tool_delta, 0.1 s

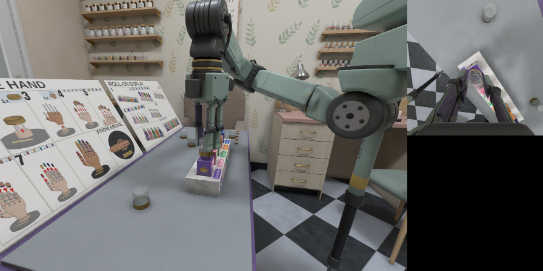R 7 130 403, 0 100 0, -67 0 74, 31. Base. Camera 263, 0 28 96, 100 -1 0

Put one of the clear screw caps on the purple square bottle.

R500500504500500532469 B500500500
